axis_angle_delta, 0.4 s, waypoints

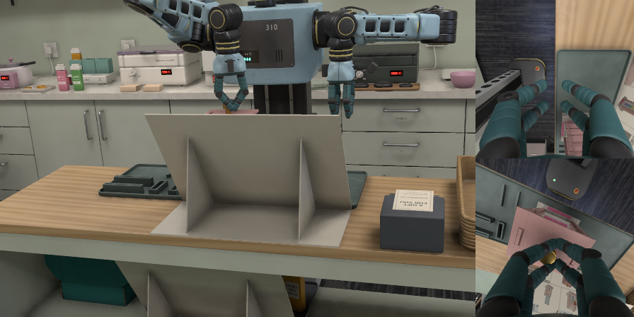R 423 1 214, 0 0 -100, -39 92 0, 0, tips 19 -1 128, 19 7 132, -19 5 131, -19 -4 131. L 334 271 176, 0 0 -100, 100 0 0, 19, tips 19 18 131, 19 -18 131, -19 -17 131, -19 17 131. Base. Camera 1896 513 555, -90 -31 -30, -30 95 -7

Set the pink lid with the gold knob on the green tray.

right position: 0.0 -0.1 0.0; rotation: -0.07 0.11 -0.99 1.0; thumb: 0.0 1.1 -0.5; index: 0.0 -2.3 -1.4; middle: 0.0 -2.3 -1.4; ring: 0.0 2.2 -1.3
left position: 0.0 -0.1 0.0; rotation: 0.99 -0.13 -0.07 0.1; gripper: 2.0; thumb: 0.0 0.0 0.0; index: 0.0 0.0 0.0; middle: 0.0 0.0 0.0; ring: 0.0 0.0 0.0
base: 0.0 0.0 0.0
